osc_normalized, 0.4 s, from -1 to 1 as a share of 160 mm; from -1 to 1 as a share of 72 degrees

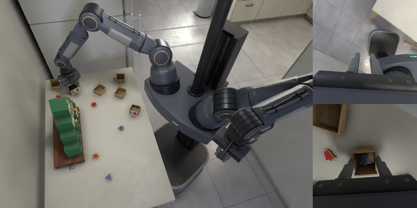R 413 -543 28, 0 0 -100, -100 -3 0, 53. L 236 322 295, 0 0 -100, 0 -100 0, 25. Base. Camera 661 361 1012, -45 -41 -80, -73 68 7

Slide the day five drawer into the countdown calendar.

[0.000, -0.001, -0.021, 0.001, 0.004, 0.016, -0.20, 0.000, 0.000, 0.000, 0.000, 0.000, 0.000, 0.55, 0.000, 0.000, 0.000]
